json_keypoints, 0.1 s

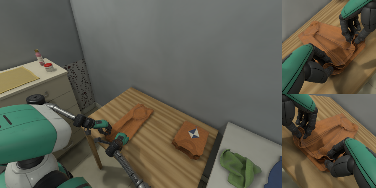R 458 -53 18, 6 18 -98, 93 34 12, 0, tips 17 48 120, 20 61 125, 4 59 125, -13 55 122, -28 57 109. L 456 59 19, 6 -18 -98, -93 34 -12, 0, tips 16 -47 121, 20 -60 126, 4 -58 124, -13 -54 122, -27 -56 110. Base. Camera 154 -437 812, 63 46 -63, 61 -79 3
{"right": {"points": [450.7, -74.8, 136.0, 448.6, -56.8, 16.9, 467.3, -50.1, 19.3], "thumb": [16.7, 48.1, 120.3], "index": [20.0, 60.8, 125.4], "middle": [4.2, 58.9, 124.7], "ring": [-12.9, 55.0, 122.2], "little": [-27.6, 56.8, 109.3]}, "left": {"points": [448.4, 81.2, 136.5, 446.8, 62.7, 17.5, 465.4, 55.9, 20.0], "thumb": [15.7, -46.9, 121.0], "index": [20.2, -60.2, 125.6], "middle": [4.1, -57.7, 124.4], "ring": [-12.8, -54.5, 121.9], "little": [-27.2, -56.0, 109.6]}, "base": [0.0, 0.0, 0.000]}

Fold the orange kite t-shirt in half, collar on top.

{"right": {"points": [456.5, -74.8, 144.6, 454.2, -56.8, 25.6, 472.9, -50.1, 27.9], "thumb": [19.4, 70.0, 108.0], "index": [19.5, 39.7, 117.3], "middle": [4.2, 49.9, 120.6], "ring": [-12.9, 54.0, 121.9], "little": [-27.7, 55.8, 109.3]}, "left": {"points": [454.1, 81.2, 145.1, 452.4, 62.7, 26.2, 471.1, 55.9, 28.6], "thumb": [19.4, -71.8, 106.9], "index": [19.7, -39.9, 117.4], "middle": [4.7, -49.9, 121.0], "ring": [-12.7, -54.2, 121.8], "little": [-27.2, -55.0, 109.6]}}
